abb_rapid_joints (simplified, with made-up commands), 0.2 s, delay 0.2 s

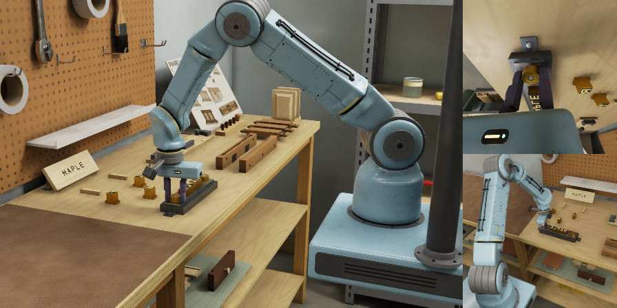R joints -20 48 -24 104 20 41 49, 574 34 39, 0 0 -100, 99 15 0, 26. Torso joints 538. Base. Camera -49 1279 551, 33 -90 -28, -94 -35 1
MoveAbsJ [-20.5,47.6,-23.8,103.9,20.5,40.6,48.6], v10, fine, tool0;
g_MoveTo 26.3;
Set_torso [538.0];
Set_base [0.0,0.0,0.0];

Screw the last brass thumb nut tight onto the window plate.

MoveAbsJ [-25.2,49.9,-32.1,104.3,29.3,44.2,69.5], v200, fine, tool0;
g_MoveTo 14.5;
Set_base [0.0,-0.1,0.0];
